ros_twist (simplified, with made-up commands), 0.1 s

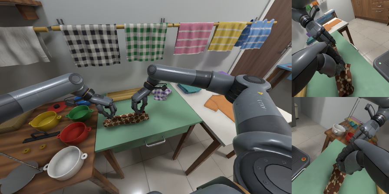R 504 -106 896, -22 7 -97, -9 99 9, 0, tips 18 44 121, 24 56 124, 6 54 123, -14 43 56. L 515 61 898, -21 -5 -98, 8 99 -7, 0, tips 18 -46 120, 24 -54 124, 6 -55 124, -14 -43 57. Base. Head -17 40. Camera 131 -25 1319, 73 -23 -64, -30 -95 0

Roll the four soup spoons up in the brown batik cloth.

right_twist: {linear: {x: 0.036, y: 0.001, z: -0.003}, angular: {x: 0.00, y: 0.00, z: 0.00}}
right_gripper: {position: 0.000}
right_thumb: {thumb_x: 0.000, thumb_y: 0.000, thumb_z: 0.000}
right_index: {index_x: 0.000, index_y: 0.000, index_z: 0.000}
right_middle: {middle_x: 0.000, middle_y: 0.000, middle_z: 0.000}
right_ring: {ring_x: 0.000, ring_y: 0.000, ring_z: 0.000}
left_twist: {linear: {x: 0.034, y: -0.002, z: 0.000}, angular: {x: 0.00, y: 0.00, z: 0.00}}
left_gripper: {position: 0.000}
left_thumb: {thumb_x: 0.000, thumb_y: 0.000, thumb_z: 0.000}
left_index: {index_x: 0.000, index_y: 0.000, index_z: 0.000}
left_middle: {middle_x: 0.000, middle_y: 0.000, middle_z: 0.000}
left_ring: {ring_x: 0.000, ring_y: 0.000, ring_z: 0.000}
cmd_vel: {linear: {x: 0.000, y: 0.000}, angular: {z: 0.00}}
head: {pan: 0.00, tilt: 0.00}
